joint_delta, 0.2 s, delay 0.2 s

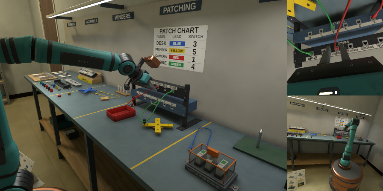R joints 61 -5 107 24 31 -31, 449 -591 1019, 55 -54 -64, 70 71 0, 29. Base. Camera -508 -620 1284, 95 7 -31, 7 -100 0

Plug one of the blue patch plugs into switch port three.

R521430531394524636500 B500500500
